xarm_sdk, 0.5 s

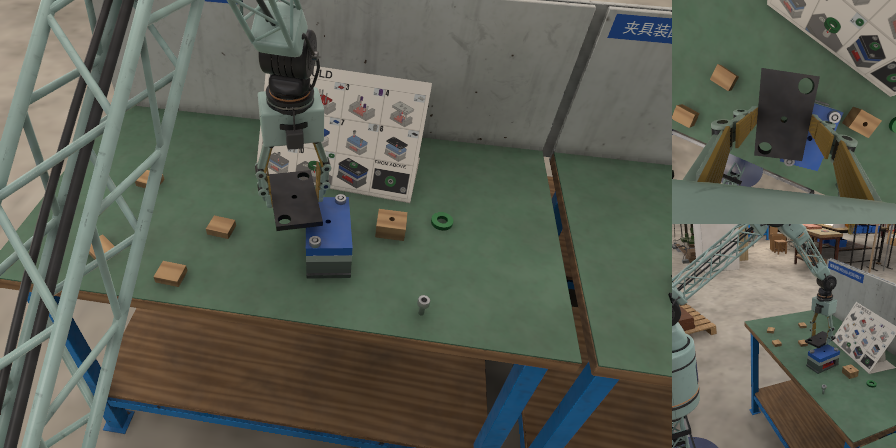R 864 -56 147, 1 1 -100, 34 -94 0, 99. Base. Camera 10 -265 943, 69 9 -71, 15 -99 2
arm.set_servo_cartesian([863.7, -56.4, 146.7, -179.9, -0.7, 19.7])
arm.set_gripper_position(480)
base.move(0.0, 0.0, 0.0)

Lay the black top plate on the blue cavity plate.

arm.set_servo_cartesian([841.6, -132.0, 150.8, -180.5, -0.2, 11.7])
arm.set_gripper_position(433)
base.move(0.0, -0.1, 0.0)
